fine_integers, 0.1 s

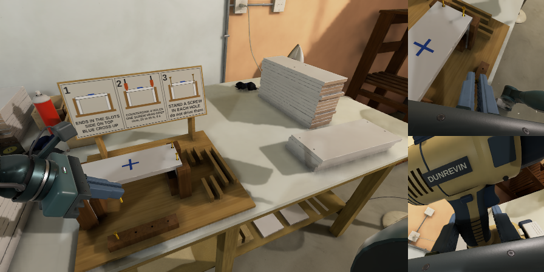R 295 -815 419, 63 -76 -13, -65 -43 -62, 50. L 427 35 185, 19 -68 -71, -97 -26 -1, 7. Base. Head -22 36. Camera 111 -35 513, 76 -30 -58, -37 -93 0
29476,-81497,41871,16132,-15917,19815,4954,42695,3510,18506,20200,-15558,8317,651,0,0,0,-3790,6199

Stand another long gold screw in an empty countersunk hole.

29440,-81264,42318,16150,-15729,19789,3975,46480,5990,20501,20154,-15520,8345,0,-8,-17,1,-3787,6214
